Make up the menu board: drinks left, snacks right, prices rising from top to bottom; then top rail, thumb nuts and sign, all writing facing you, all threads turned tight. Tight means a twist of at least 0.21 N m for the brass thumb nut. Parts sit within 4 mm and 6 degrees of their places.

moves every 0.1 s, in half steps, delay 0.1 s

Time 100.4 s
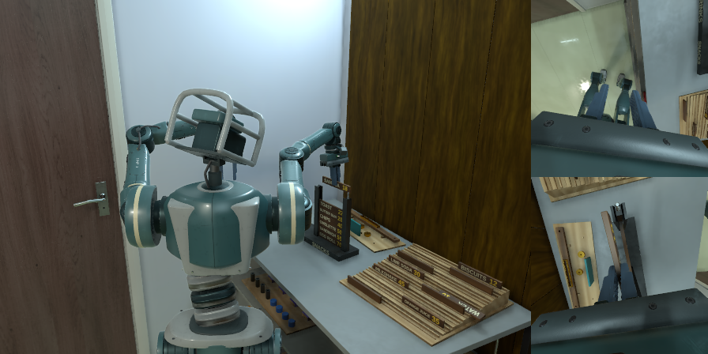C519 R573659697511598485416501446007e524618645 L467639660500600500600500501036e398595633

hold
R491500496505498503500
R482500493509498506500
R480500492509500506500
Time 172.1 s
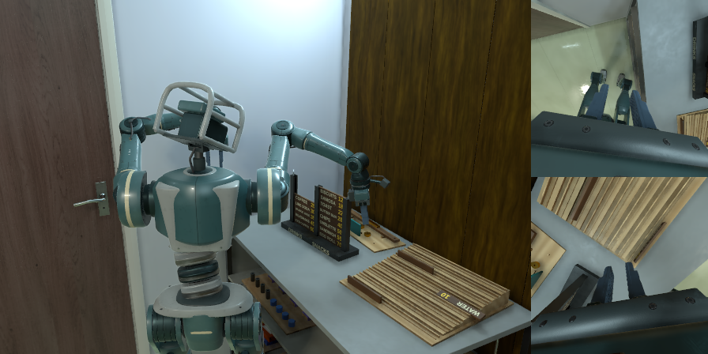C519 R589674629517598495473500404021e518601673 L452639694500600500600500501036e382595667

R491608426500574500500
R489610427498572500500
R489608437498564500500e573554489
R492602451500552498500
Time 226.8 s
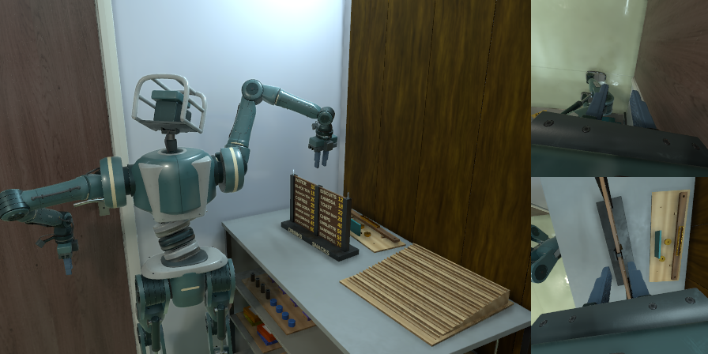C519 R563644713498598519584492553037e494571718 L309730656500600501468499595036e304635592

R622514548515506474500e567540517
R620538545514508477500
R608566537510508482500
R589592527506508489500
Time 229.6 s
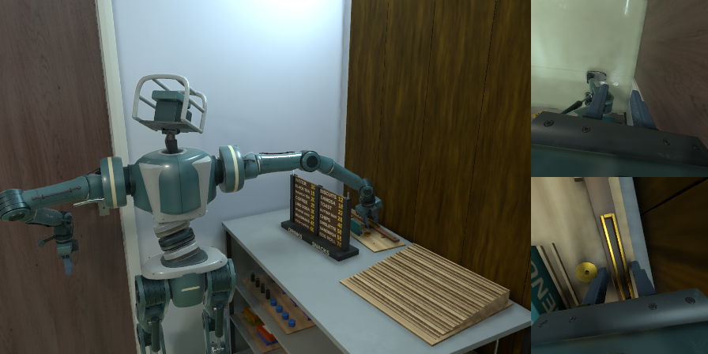C519 R621724739524593528587467536039e544637708 L310730656500600501468499595036e304635592

hold
hold
R500500500
hold
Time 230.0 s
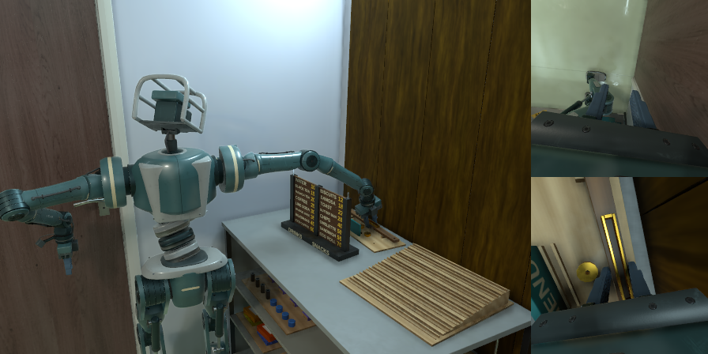C519 R621723740524593528587467536029e544637708 L310730656500600501468499595036e304635592

hold
R500488500
R500464500
R500438500
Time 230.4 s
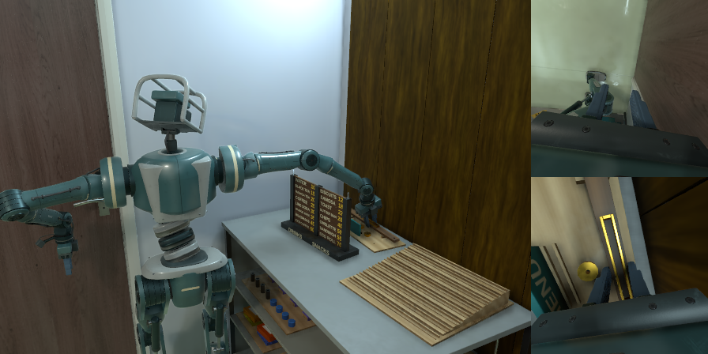C519 R621721740524593528587467536028e543633710 L310730656500600501468499595036e304635592

R498420498
R486400493500498500500
R474384483500494500500
R459378472500490500500
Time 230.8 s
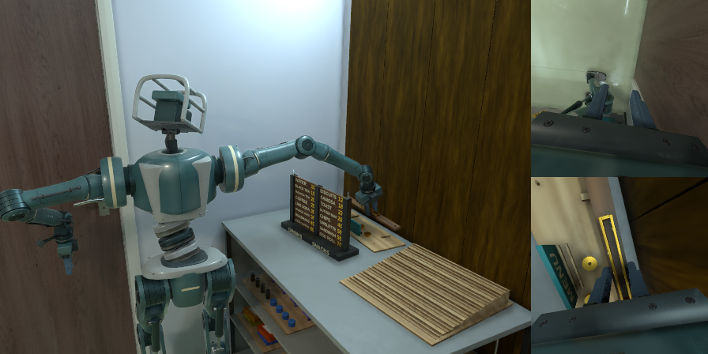C519 R620706739523593528587467537027e539622716 L310730656500600501468499595036e304635592

R448382464500488500500
R443386461498488500500
R441388461498488502500
R437390460498488502500
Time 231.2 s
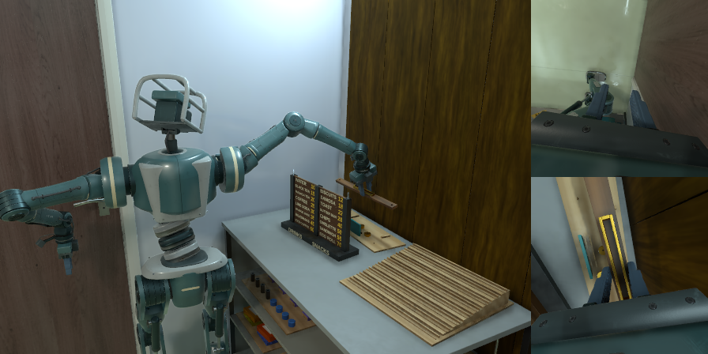C519 R609680732522593530584466544027e528600720 L310730656500600501468499595036e304635592

R434398456498488502500
R429424451498490502500
R424450448
R427476452500496500500
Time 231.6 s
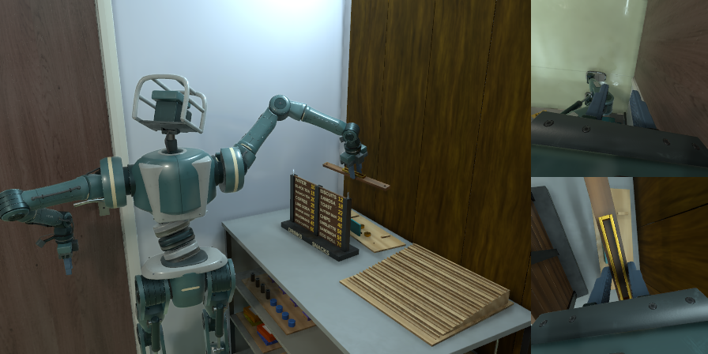C519 R595658722519593531580467550027e514583718 L310730656500600501468499595036e304635592

R431492455
R434502456
R434504456
R443504463498500502500
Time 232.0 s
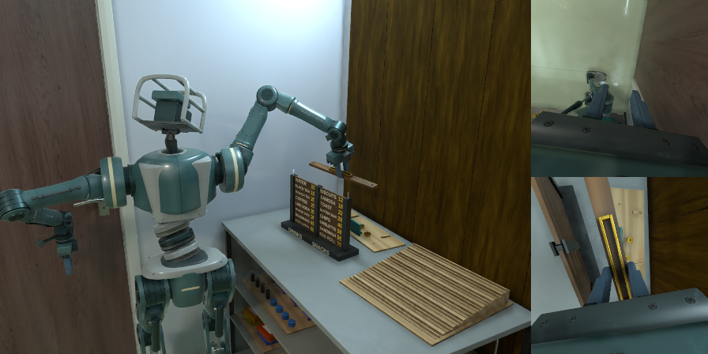C519 R578655710518593532579467551027e501573715 L310730656500600501468499595036e304635592

R455504470
R476502484
R493500493
hold
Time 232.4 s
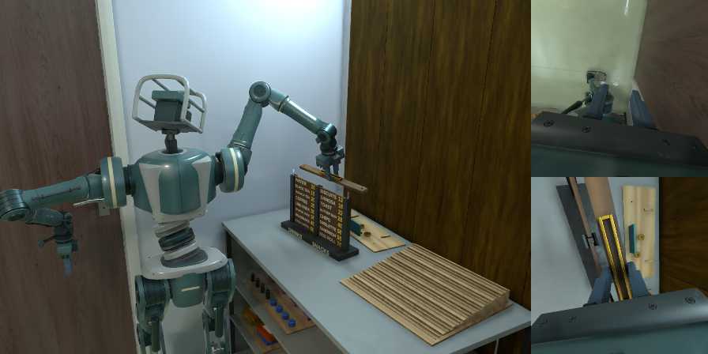C519 R570655705518593531579468551027e498571714 L310730656500600501468499595036e304635592

hold
R489498494497500507500
R475498489492500512500
R470496484491500514500
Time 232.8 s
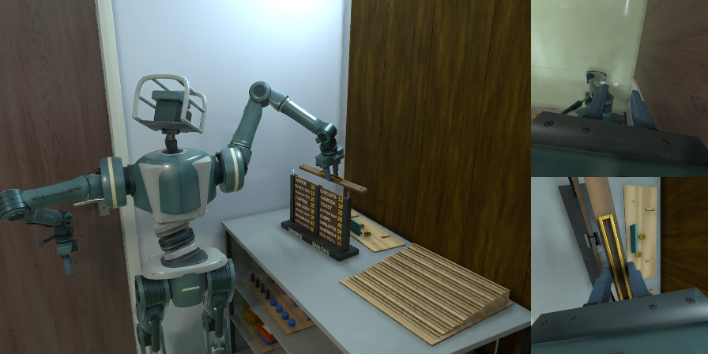C519 R569655704515594531580470552027e498571714 L310730656500600501468499595036e304635592

R468496484491500516500
R468496484489500517500
R470496484489500517500
R472496483491500514500
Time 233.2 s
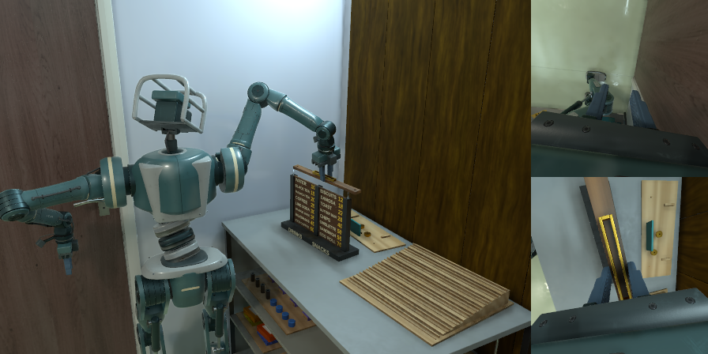C519 R561655701503598522583485554027e496572718 L310730656500600501468499595036e304635592

R474498485492500512500
R484498493495500507500
hold
hold
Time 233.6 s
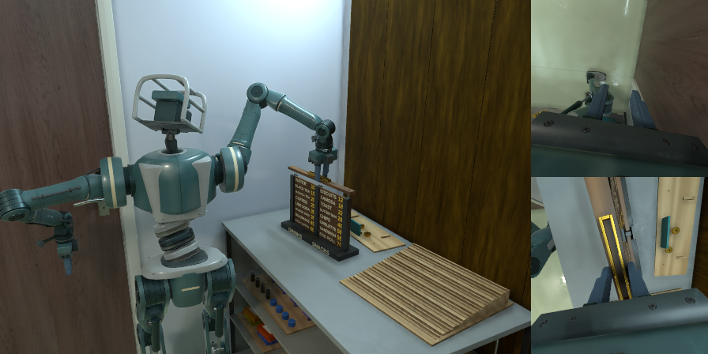C519 R557654698496598517584494554027e496573719 L310730656500600501468499595036e304635592

hold
R504502528
R505506556
R506512558
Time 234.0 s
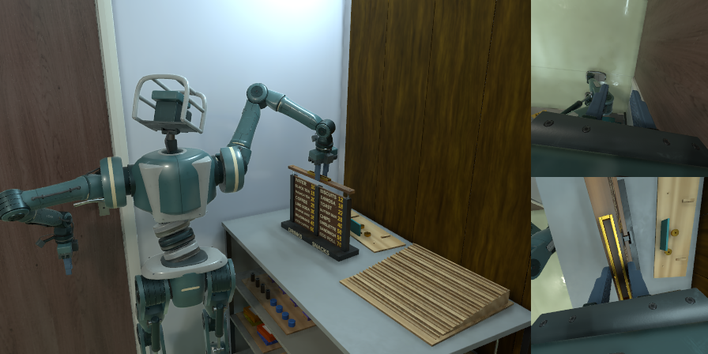C519 R558655702496598517584494554027e495573720 L310730656500600501468499595036e304635592

R505516546
R505510524
R502502508
hold
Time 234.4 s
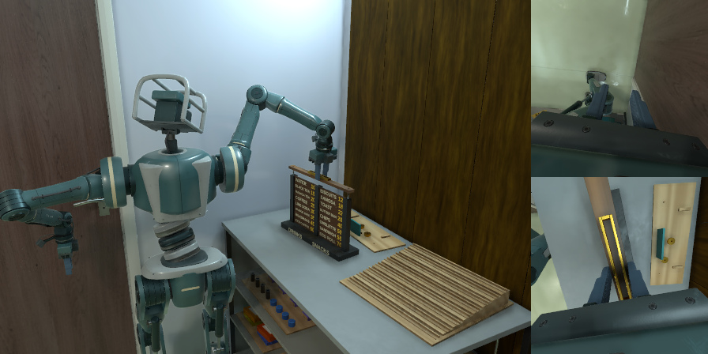C519 R559657711496598517584494554027e494575724 L310730656500600501468499595036e304635592

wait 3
R500500498
R500498498
R500498498
hold
hold
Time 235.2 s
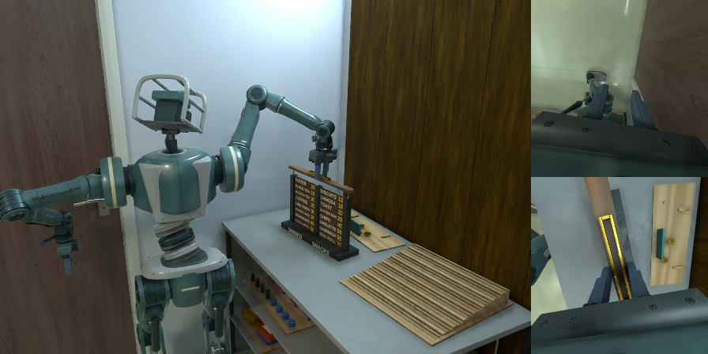C519 R559657710496598517584494554027e494575724 L310730656500600501468499595036e304635592

R500502500
R500506500
R500508500e506506507
R500508500
R500508500
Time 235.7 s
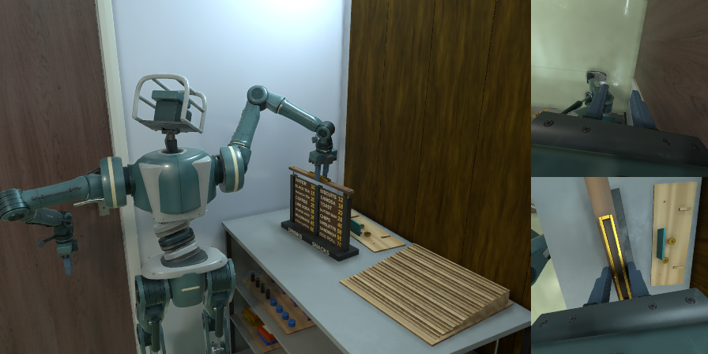C519 R559659710496598517584494554027e495576725 L310730656500600501468499595036e304635592

hold
hold
hold
R500506500
R500516500
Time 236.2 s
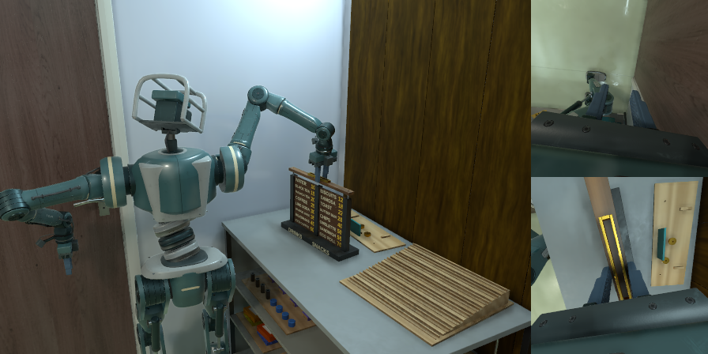C519 R559660710496598517584494554027e495576725 L310730656500600501468499595036e304635592

R500522500
R498520500
R500510500
R500502500
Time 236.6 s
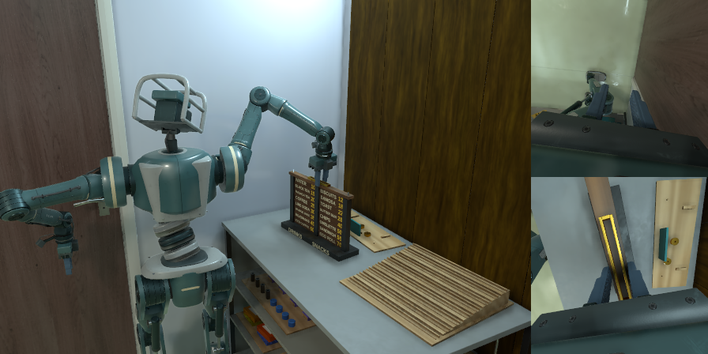C519 R559664710496598517584494554027e497577725 L310730656500600501468499595036e304635592

hold
hold
R500500500500500500515
hold
hold
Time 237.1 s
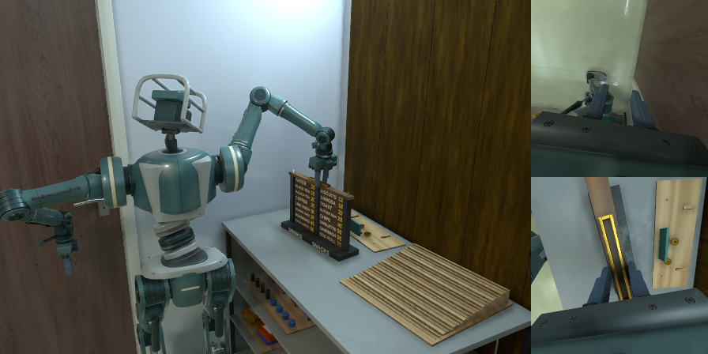C519 R559664710496598518584494554032e497577725 L310730656500600501468499595036e304635592

hold
hold
hold
R500486500
R500460500
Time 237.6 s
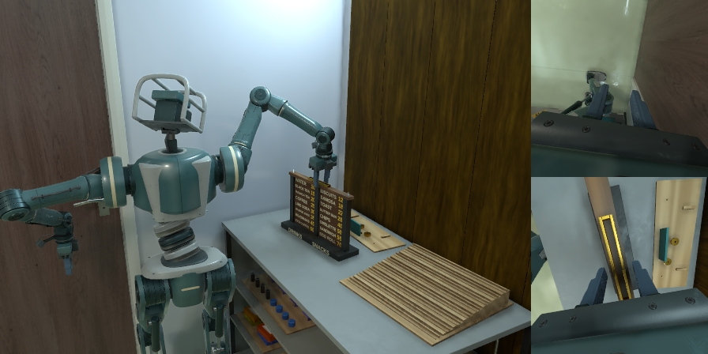C519 R559664710496598518584494554042e497577725 L310730656500600501468499595036e304635592

R502438502500502500500
R509428506500508502500
R537444523498528502500
R576476543497554505500
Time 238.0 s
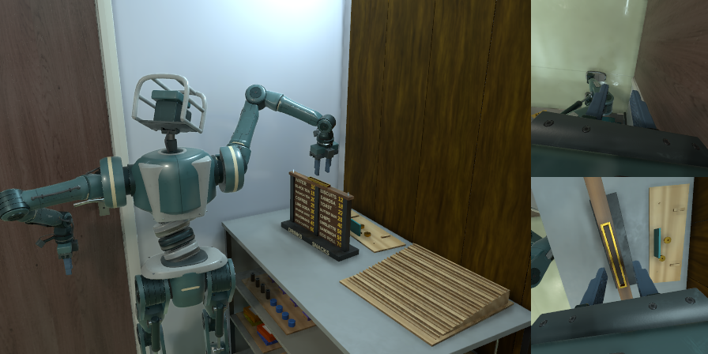C519 R561650712497598518587494549042e493575724 L310730656500600501468499595036e304635592

R600508559497574507500
R605530562499584506500
R595552556501588504500
R583580546502590502500
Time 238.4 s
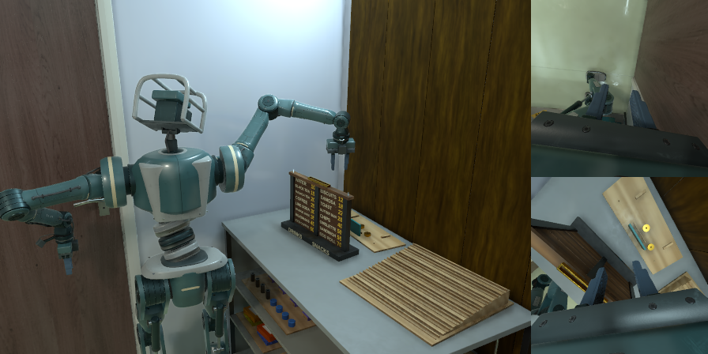C519 R582653724502599516600499494042e505586730 L310730656500600501468499595036e304635592

R569602537502588500500
R559616531502586500500
R552622526502584498500
R548622523502578498500
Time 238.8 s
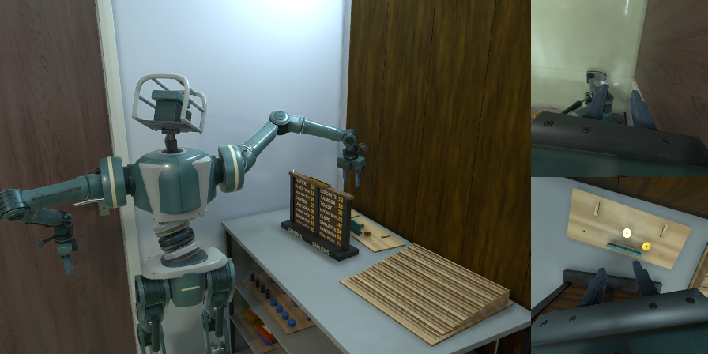C519 R597679732512599511571500429042e518607736 L310730656500600501468499595036e304635592

R543622520502566498500
R535614513500544498500
R526596509500526498500
R515572505
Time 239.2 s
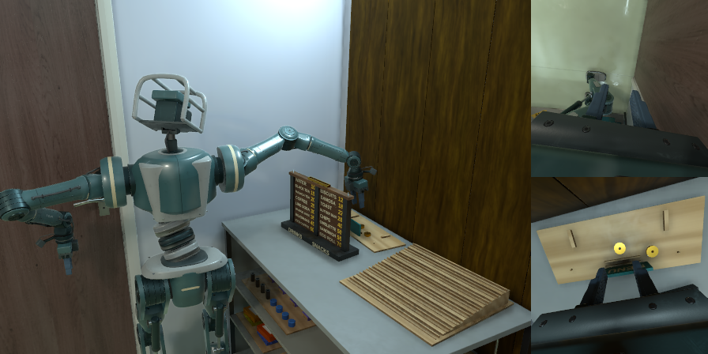C519 R605701736516599506542499409042e524620735 L310730656500600501468499595036e304635592

R507544503502504500500
hold
R500502500
R500500500
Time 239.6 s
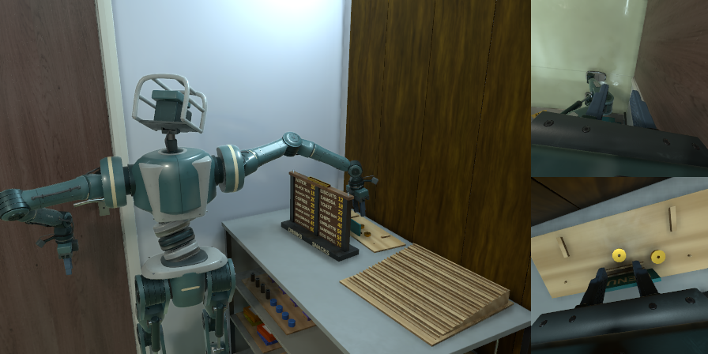C519 R606708736516598507539500408042e527626733 L310730656500600501468499595036e304635592

hold
R502514502
R504536501
R508550500
R511556502
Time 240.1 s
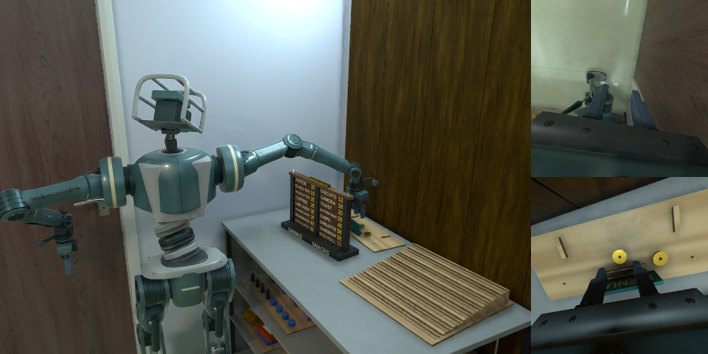C519 R607712737516598507539500408042e529628732 L310730656500600501468499595036e304635592

R509554502
R507544503
R505526503
R502510502
